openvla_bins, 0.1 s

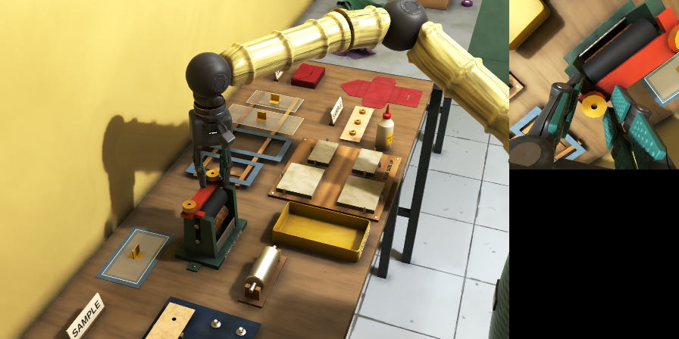R -88 8 1364, 0 82 57, -97 13 -19, 36. Camera 931, 0 -82 -58

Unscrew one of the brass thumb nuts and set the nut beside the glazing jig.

128 128 128 128 161 151 83
